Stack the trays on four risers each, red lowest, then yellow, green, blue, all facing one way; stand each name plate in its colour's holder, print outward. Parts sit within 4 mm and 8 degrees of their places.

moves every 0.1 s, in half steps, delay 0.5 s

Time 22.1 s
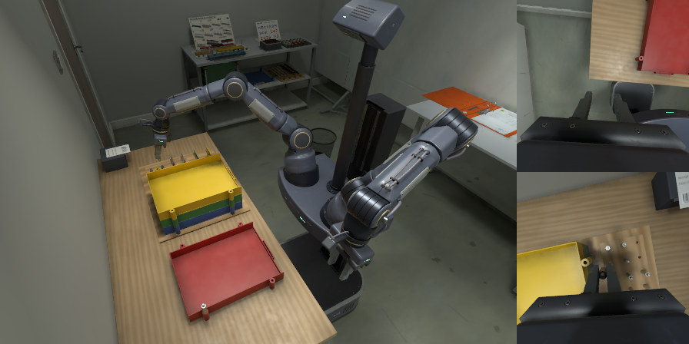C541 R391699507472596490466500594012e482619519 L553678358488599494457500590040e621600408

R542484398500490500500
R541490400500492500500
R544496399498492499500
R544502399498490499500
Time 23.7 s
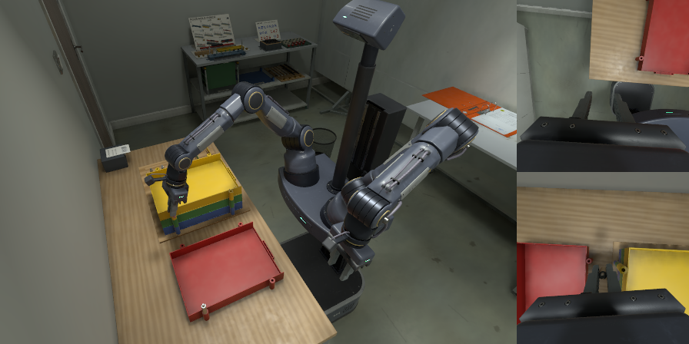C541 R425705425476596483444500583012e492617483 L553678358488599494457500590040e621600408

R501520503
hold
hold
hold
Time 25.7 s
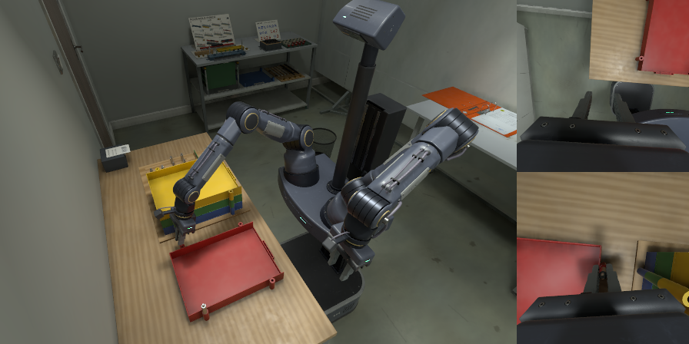C541 R428727417477596483441500581012e488628473 L553678358488599494457500590040e621600408

hold
R501500503
hold
R501500503500500500523
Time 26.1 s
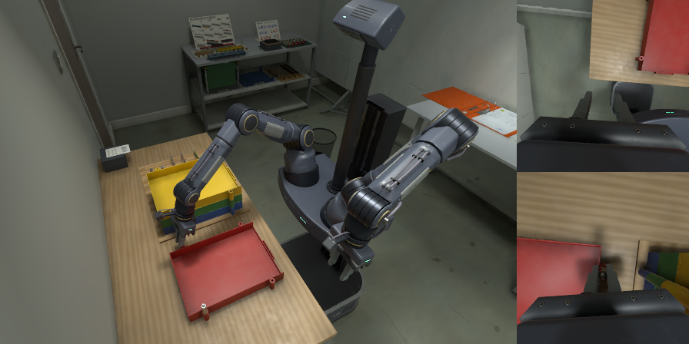C541 R428730417477596483441500581012e488629473 L553678358488599494457500590040e621600408

hold
hold
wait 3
R499494502
R499470502
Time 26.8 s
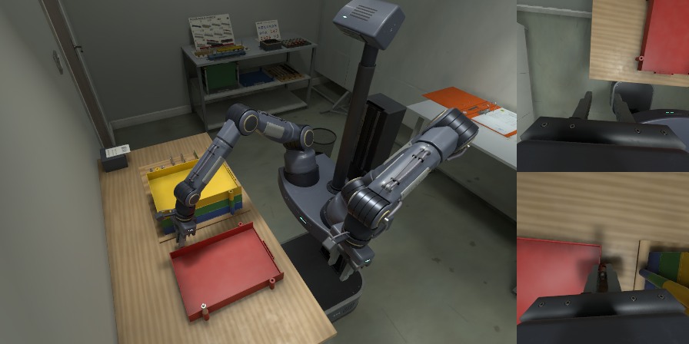C541 R428730417477596483441500581023e488629473 L553678358487599494457500590040e621600408

R501444503
R499416513
R494402528500502500500
R486406549500506500500e520454542
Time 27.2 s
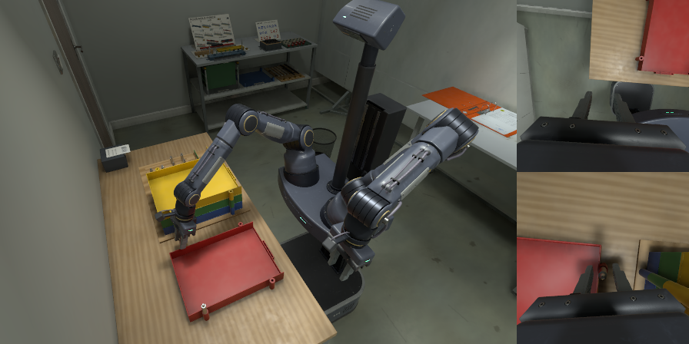C541 R428730417477596483441500581035e488629473 L553678358488599494457500590040e621600408

R482418569501506498500e515458549
R478436587501506498500e507466556
R472450599501508498500e503470561
R471466601502510496500
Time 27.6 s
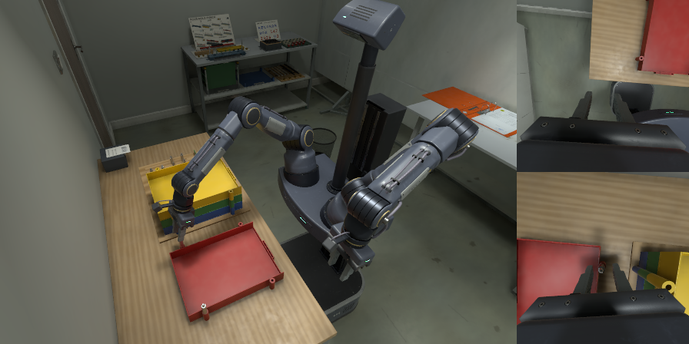C541 R427714419476596483441500581035e491622478 L553678358487599494457500590040e621600408

R469474607502510496500
R471484608502508496500
R472488610501508498500
R472494608501510498500
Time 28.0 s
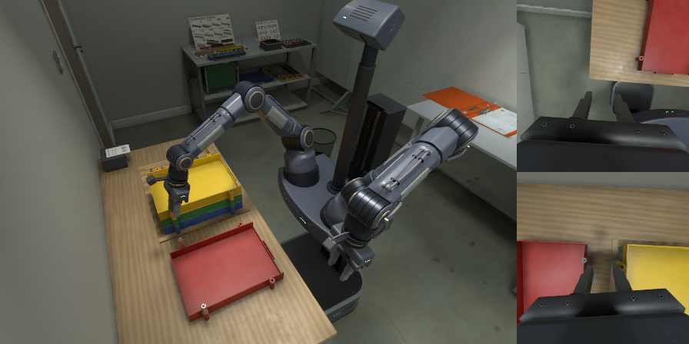C541 R422700436476596485446500584035e493614490 L553678358488599494457500590040e621600408

R471498608501510498500
R471504608502508496500
R471508608502508496500
R471512608501508498500
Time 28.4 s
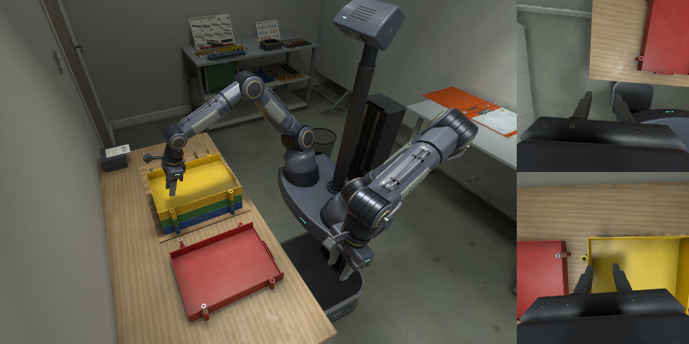C541 R416696458478597487451501587035e493611501 L553678358488599494457500590040e621600408

R469514607501510498500
R470516603501510498500
R472520604503508497500
R471524606503508499500
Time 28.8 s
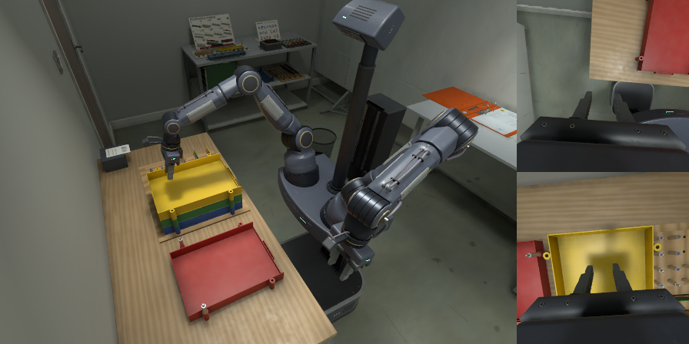C541 R409697481479597489457501590035e490611511 L553678358487599494457500590040e621600408

R471526606501510498500
R474530600501510498500
R472534604502508496500
R473538598501508498500
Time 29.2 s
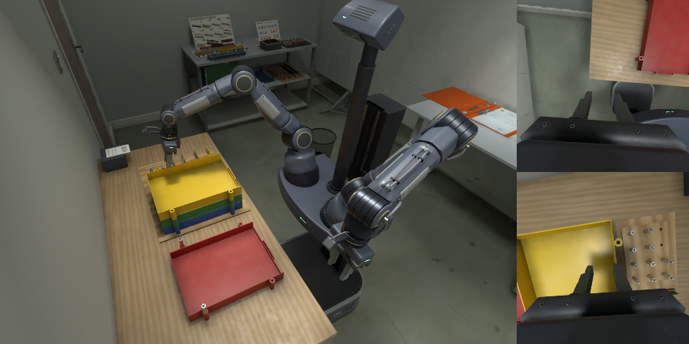C541 R402701503480598491463501593035e486614519 L553678358487599494457500590040e621600408

R473542598503508499500
R475550594503508499500
R477554584501508498500
R485556561
